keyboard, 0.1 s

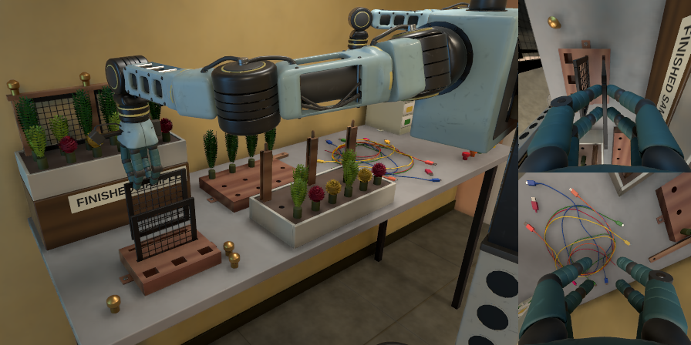R 307 298 1304, 0 100 0, -99 0 -12, 32, tips 19 -24 131, 19 24 131, -19 24 131, -19 -24 131. L -246 364 766, 0 100 0, -59 0 80, 1, tips 19 8 131, 19 -9 131, -19 -8 131, -19 10 131. Base. Camera 552, 0 41 91, 100 0 0

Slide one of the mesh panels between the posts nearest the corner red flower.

L> d14 r11 w17 l1 x1
